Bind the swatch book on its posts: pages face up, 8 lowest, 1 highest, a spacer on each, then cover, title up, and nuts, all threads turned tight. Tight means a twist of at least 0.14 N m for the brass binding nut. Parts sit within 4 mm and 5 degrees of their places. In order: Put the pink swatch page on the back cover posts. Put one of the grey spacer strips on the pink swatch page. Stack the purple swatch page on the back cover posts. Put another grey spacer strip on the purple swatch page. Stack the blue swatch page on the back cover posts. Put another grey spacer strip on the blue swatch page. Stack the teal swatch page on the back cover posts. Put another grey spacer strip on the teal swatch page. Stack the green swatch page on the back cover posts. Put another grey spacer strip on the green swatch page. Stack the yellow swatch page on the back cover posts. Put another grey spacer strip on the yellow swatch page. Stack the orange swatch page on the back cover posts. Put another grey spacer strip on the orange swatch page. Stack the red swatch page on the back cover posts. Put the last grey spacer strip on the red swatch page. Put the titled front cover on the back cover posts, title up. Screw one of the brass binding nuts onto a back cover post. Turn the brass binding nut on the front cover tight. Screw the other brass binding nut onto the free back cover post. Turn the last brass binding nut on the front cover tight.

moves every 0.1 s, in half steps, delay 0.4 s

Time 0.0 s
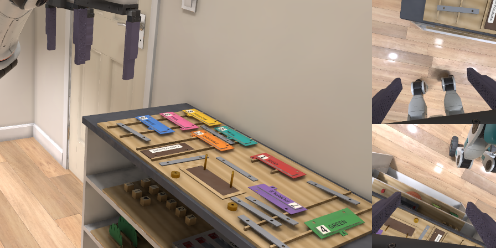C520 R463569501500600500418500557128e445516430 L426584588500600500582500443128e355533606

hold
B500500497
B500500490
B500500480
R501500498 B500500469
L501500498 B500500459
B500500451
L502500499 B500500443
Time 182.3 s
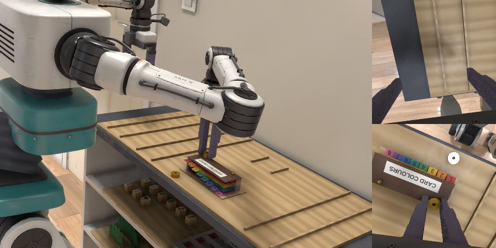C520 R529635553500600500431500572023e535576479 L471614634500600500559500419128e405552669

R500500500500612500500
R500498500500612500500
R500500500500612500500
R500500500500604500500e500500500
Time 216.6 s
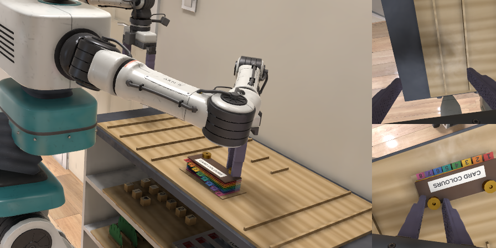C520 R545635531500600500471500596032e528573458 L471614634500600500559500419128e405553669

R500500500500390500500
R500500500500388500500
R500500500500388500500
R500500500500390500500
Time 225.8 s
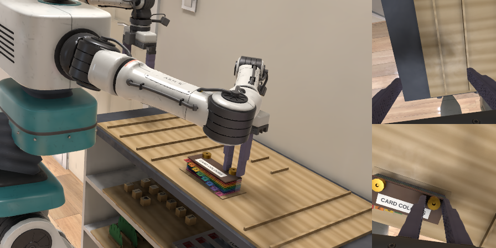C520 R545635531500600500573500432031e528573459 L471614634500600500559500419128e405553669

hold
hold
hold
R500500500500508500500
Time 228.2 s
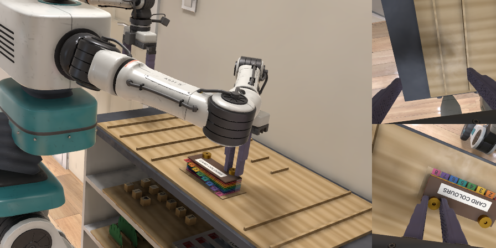C520 R545635531500600500432500573022e528573459 L471614634500600500559500419128e405553669

R500500500500612500500
R500500500500612500500
R500500500500610500500
R500500500500610500500
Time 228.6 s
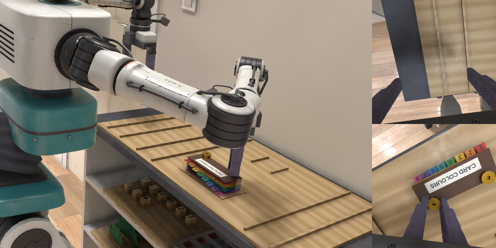C520 R545635531500600500509500600022e528574459 L471614634500600500559500419128e405553669

R500500500500612500500e499496496
R500500500500604500500
R500500500500564500500
R500500500500522500500
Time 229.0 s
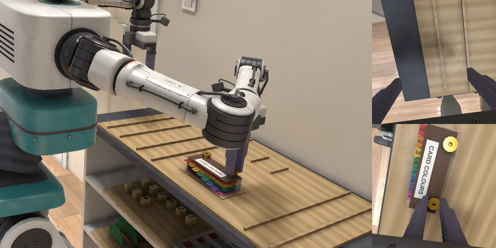C520 R545635531500600500581500559022e528574459 L471614634500600500559500419128e405553669

hold
hold
R500500500500500500510
R500500500500500500509
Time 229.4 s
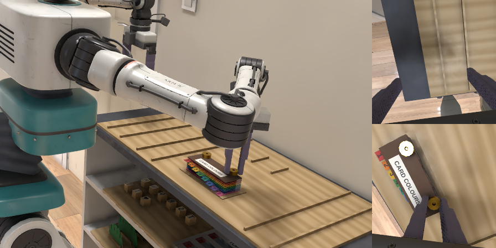C520 R545635531500600500600500503022e528574458 L471614634500600500559500419128e405553669

hold
hold
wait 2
R500500500500474500500
R500500500500430500500
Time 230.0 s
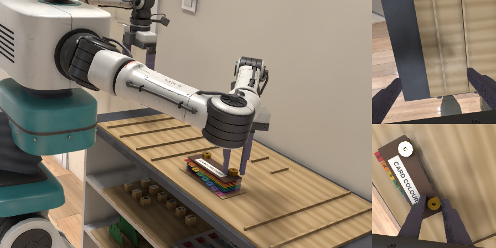C520 R545635531500600500600500503032e528574458 L471614634500600500559500419128e405553669

R500500500500400500500
R500500500500390500500
R500500500500390500500
R500500500500390500500e501492498
R500500500500388500500
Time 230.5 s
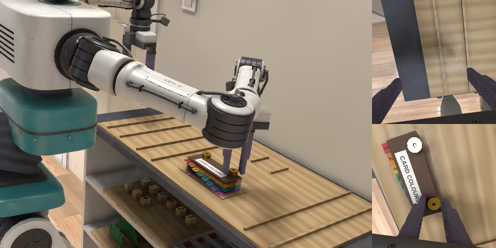C520 R545635531500600500596500527031e528574458 L471614634500600500559500419128e405553669

R500500500500388500500
R500500500500390500500
R500500500500390500500
R500500500500388500500
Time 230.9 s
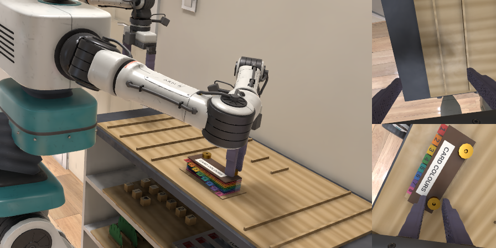C520 R545635531500600500544500590031e528574459 L471614634500600500559500419128e405553669

R500500500500388500500
R500500500500390500500e501490498
R500500500500390500500
R500500500501390498500
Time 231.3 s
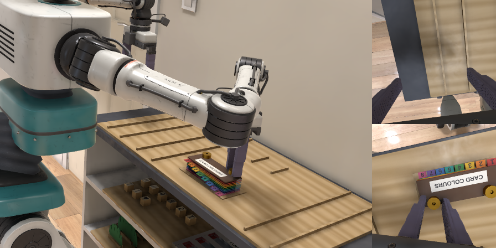C520 R545635531500600500462500593031e528574458 L471614634500600500559500419128e405553669

R500500500500388500500
R500500500500388500500
R500500500500390500500
R500500500501390498500
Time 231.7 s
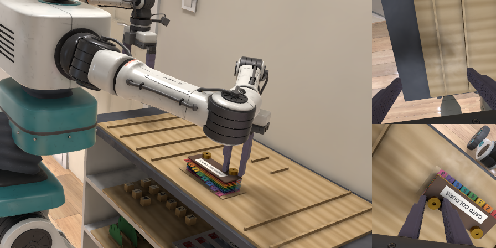C520 R545635531500600500406500533031e528573458 L471614634500600500559500419128e405553669

R500500500500388500500
R500500500500388500500e501494502
R500500500500390500500
R500500500500390500500
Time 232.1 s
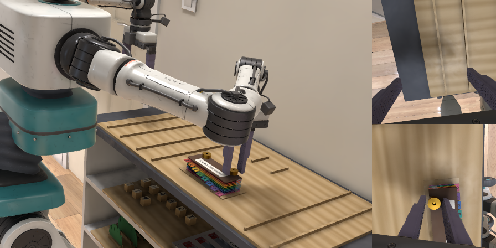C520 R545635531500600500413500451031e528573458 L471614634500600500559500419128e405553669

R500500500500388500500
R500500500500388500500
R500500500500390500500
R500500500502414501500
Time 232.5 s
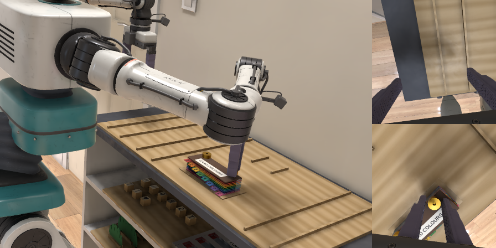C520 R545635531500600500479500402031e528572458 L471614634500600500559500419128e405553669

R500500500502460501500
R500500500500490500500
R500500500
hold
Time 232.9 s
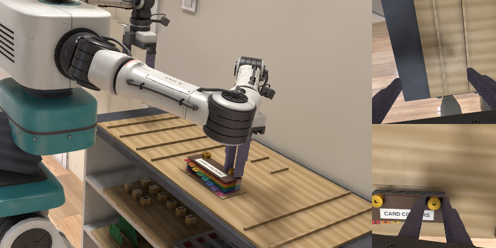C520 R545635531500600500559500419031e528573459 L471614634500600500559500419128e405553669

R500500500500502500488
hold
hold
hold
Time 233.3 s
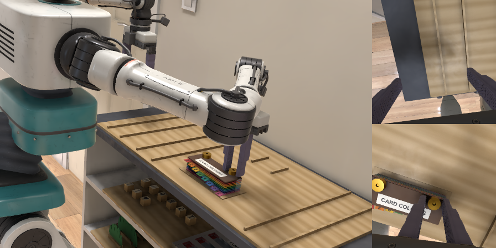C520 R545635531500600500573500432031e528573458 L471614634500600500559500419128e405553669

hold
hold
R500500500500524500496e501490498
R500500500500570500500
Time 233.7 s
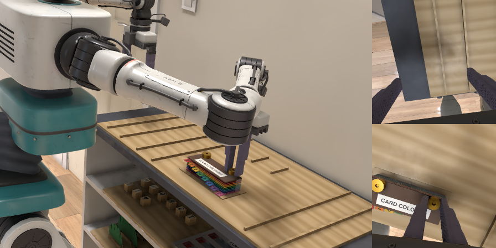C520 R545635531500600500572500431022e528573458 L471614634500600500559500419128e405553669

R500500500500600500500
R500500500500610500500
R500500500500612500500
R500500500500610500500
R500500500500610500500
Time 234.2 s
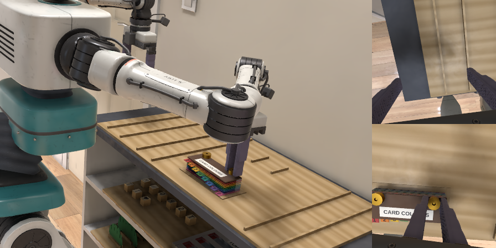C520 R545635531500600500544500410022e528572458 L471614634500600500559500419128e405553669

R500500500500612500500
R500500500500612500500e501494502
R500500500500610500500
R500500500500610500500
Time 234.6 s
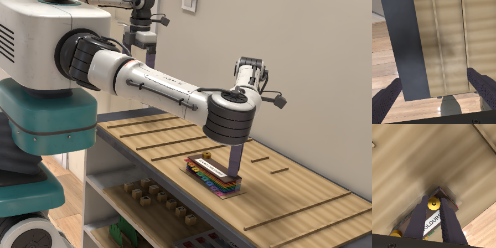C520 R545635531500600500463500407022e528573458 L471614634500600500559500419128e405553669

R500500500500612500500
R500500500500612500500
R500500500500612500500
R500500500500612500500
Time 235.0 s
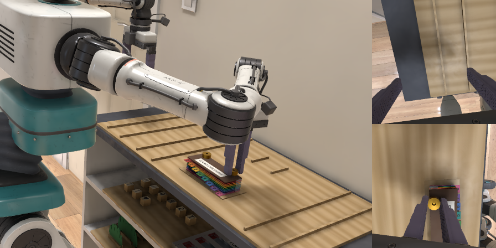C520 R545635531500600500406500466022e528572458 L471614634500600500559500419128e405553669

R500500500500610500500
R500500500500610500500e501496502
R500500500500612500500
R500500500500612500500
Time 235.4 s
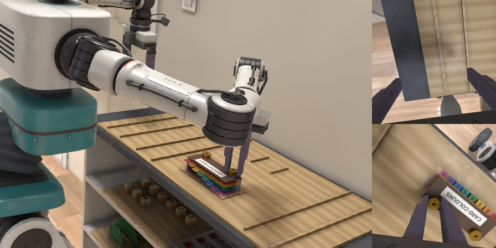C520 R545635531500600500413500548022e528573458 L471614634500600500559500419128e405553669

R500500500500610500500
R500500500500610500500
R500500500500612500500
R500500500500612500500
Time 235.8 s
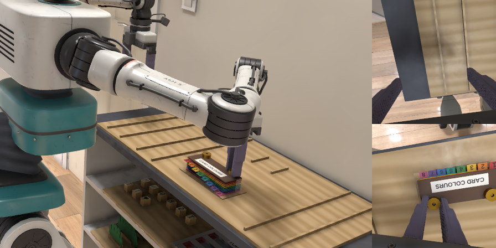C520 R545635531500600500478500598022e528573459 L471614634500600500559500419128e405553669

R500500500500612500500e499496496
R500500500500612500500
R500500500500610500500
R500500500500586500500
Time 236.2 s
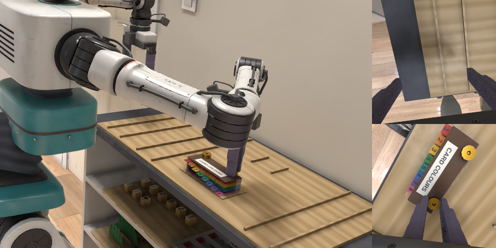C520 R545635531500600500558500581022e528574459 L471614634500600500559500419128e405553669

R500500500500542500500
hold
hold
R500500500500500500510
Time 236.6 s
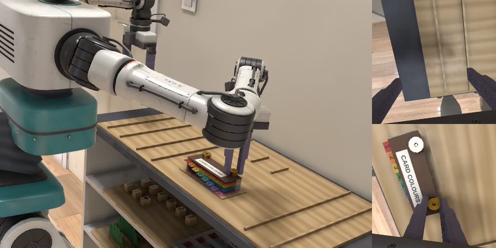C520 R545635531500600500599500513022e528574459 L471614634500600500559500419128e405553669

R500500500500500500509
hold
hold
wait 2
R500500500500492500500
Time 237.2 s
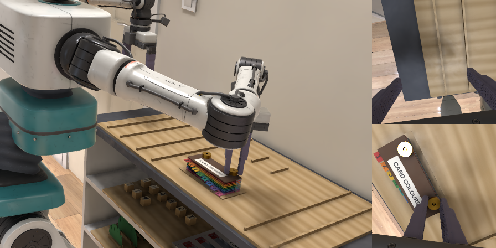C520 R545635531500600500600500502022e528575459 L471614634500600500559500419128e405553669

R500500500500452500500
R500500500500408500500
R500500500500388500500
R500500500500386500500e501492498
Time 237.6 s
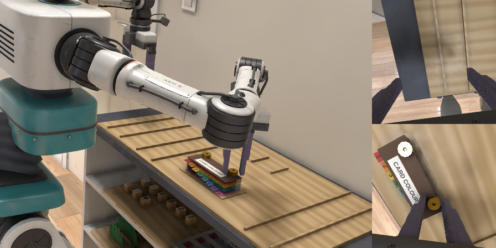C520 R545635531500600500600500503031e528575459 L471614634500600500559500419128e405553669

R500500500500386500500
R500498500500386500500
R500500500500384500500
R500500500500384500500
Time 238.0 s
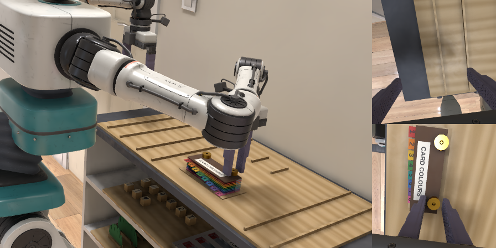C520 R545635531500600500576500565031e528575459 L471614634500600500559500419128e405553669

R501500498500386500500
R501500498500386500500
R500500500500386500500e501494502
R500500500500386500500
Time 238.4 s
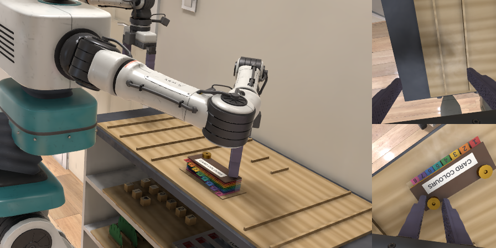C520 R545635531500600500498500600031e528574459 L471614634500600500559500419128e405553669

R500500500500386500500
R500500500500386500500
R500500500500384500500
R500500500500384500500e501496502
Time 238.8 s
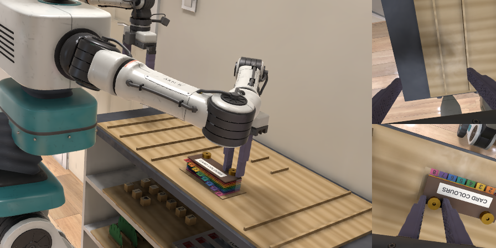C520 R545635531500600500423500563031e528573458 L471614634500600500559500419128e405553669

R500500500500386500500
R500500500501394498500
R500500500501434498500
R500500500500478500500
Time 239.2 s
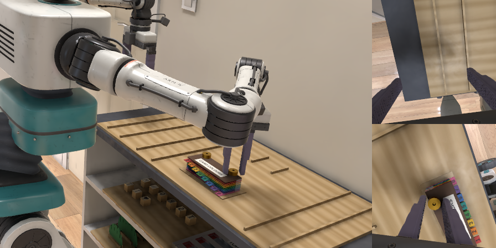C520 R545635531500600500402500481031e528573458 L471614634500600500559500419128e405553669

hold
R500500500500500500500
hold
R500500500500500500486
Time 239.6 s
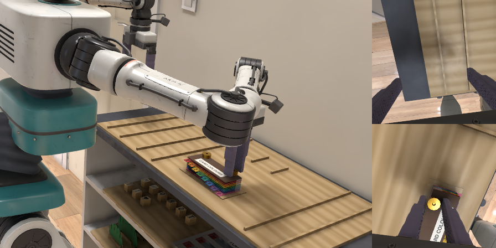C520 R545635531500600500431500428031e528573458 L471614634500600500559500419128e405553669

hold
hold
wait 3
R500500500500508500500
R500500500500544500492
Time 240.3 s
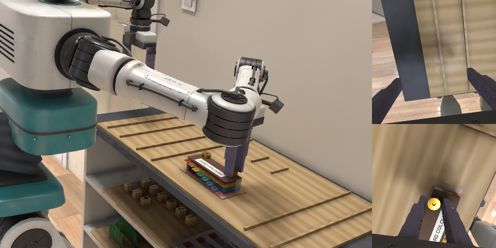C520 R545635531500600500431500427028e528573458 L471614634500600500559500419128e405553669

R500500500500580500500e500498500
R500500500500598500500
R500500500500602500500
R500500500500602500500
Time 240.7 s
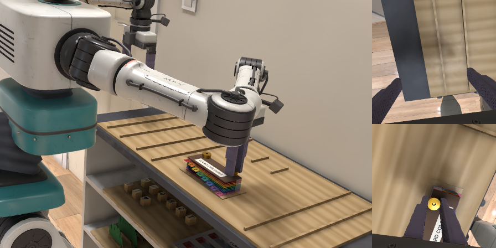C520 R545635531500600500429500429022e528573458 L471614634500600500559500419128e405553669

R500500500500602500500
R500500500500602500500e501496502
R500500500500602500500
R500500500500602500500
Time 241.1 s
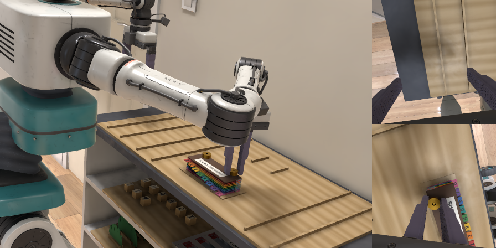C520 R545635531500600500401500490022e528573458 L471614634500600500559500419128e405552669

R500500500500602500500
R500500500500602500500
R500500500500602500500
R500500500500602500500e501496502
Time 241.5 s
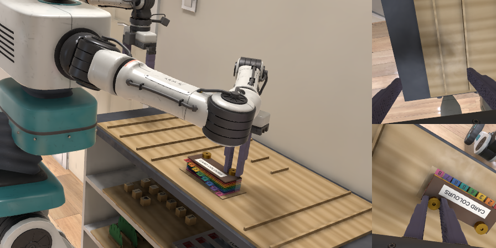C520 R545635531500600500422500562022e528573458 L471614634500600500559500419128e405553669

R500500500500600500500
R500500500500592500500
R500500500500582500500
R502500501500564500500
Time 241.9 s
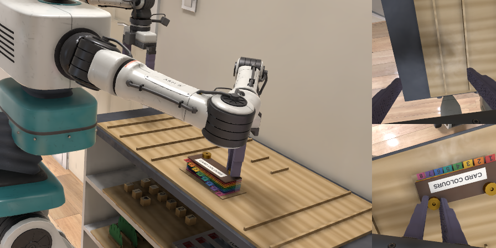C520 R545635531500600500488500599022e528574458 L471614634500600500559500419128e405553669

R502500501500546500500
R500500500500526500500
hold
hold
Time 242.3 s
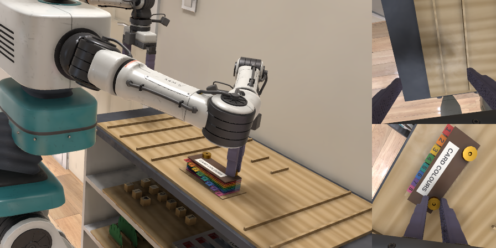C520 R545635531500600500554500584023e528574459 L471614634500600500559500419128e405553669

R500500500500502500526
hold
hold
hold
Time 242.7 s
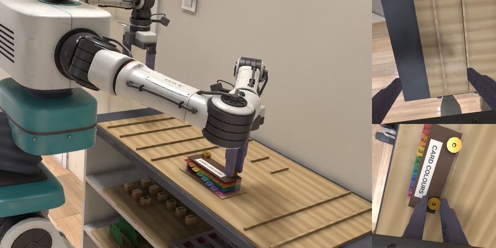C520 R545635531500600500570500571024e528574459 L471614634500600500559500419128e405553669

R500498500
R501486498
R501470490500502500500
R502446461500508500500
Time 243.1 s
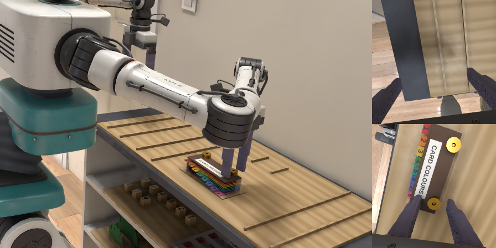C520 R545635531500600500571500571050e528574459 L471614634500600500559500419128e405553669

R504428431500514500500
R504434400500520500500
R505454379500524500500
R507476372499526502500
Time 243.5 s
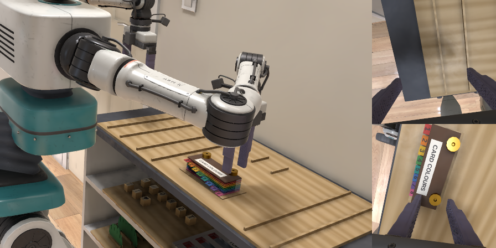C520 R545631529500600500572500570050e527573458 L471614634500600500559500419128e405553669

R507494373499526502500
R506500386500522500500
R505500404498518499500e436478460
R503500441498512501500e463494478
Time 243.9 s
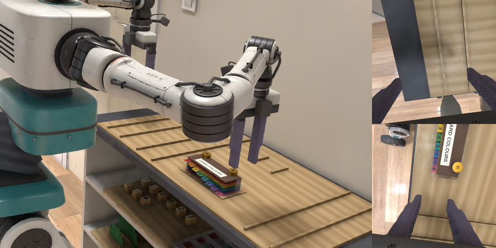C520 R547618506501600500582499557050e516566442 L471614634500600500559500419128e405553669

R503500474
R502500492498502499500
hold
hold
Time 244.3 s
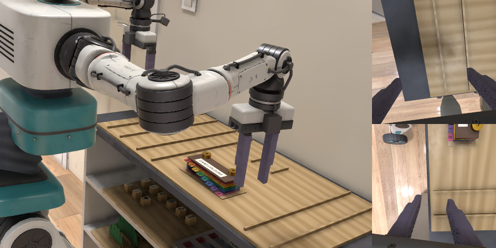C520 R548618483500600500590500543050e499559429 L471614634500600500559500419128e405553669

hold
hold
hold
hold
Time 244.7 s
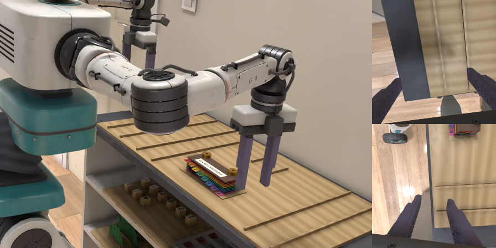C520 R548618481500600500591500542050e497559427 L471614634500600500559500419128e405553669

hold
hold
hold
hold
